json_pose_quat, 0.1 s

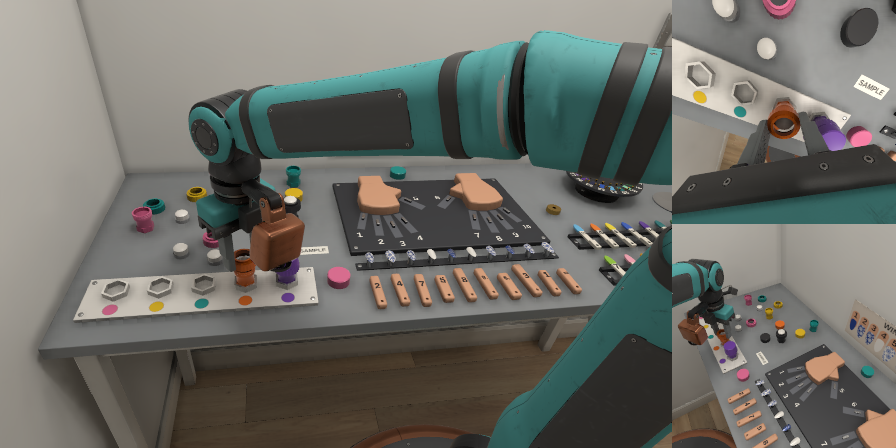R 291 404 72, 0 0 -100, 75 -66 0, 41. Camera -226 234 527, 81 3 -59, 8 -100 5
{"arm": {"position": [0.291, 0.404, 0.072], "rotation": [0.001, -0.910, -0.415, 0.002], "gripper": 0.041}}

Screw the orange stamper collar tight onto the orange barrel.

{"arm": {"position": [0.291, 0.404, 0.063], "rotation": [0.001, -0.910, -0.414, 0.001], "gripper": 0.031}}
